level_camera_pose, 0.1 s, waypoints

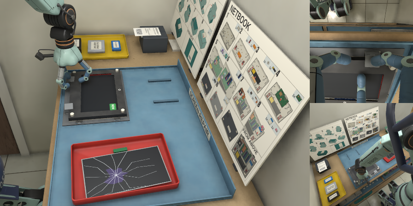R -261 635 856, 4 100 -3, 34 2 94, 43, tips 0 -30 133, 24 14 130, -26 15 133. Base. Camera 662, 4 64 77, 100 -6 0
R435659464504600497534502594043t500500500i500500500m500500500 B500500500

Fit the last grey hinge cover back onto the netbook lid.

R435658464505600495534503594047t500499500i505502507
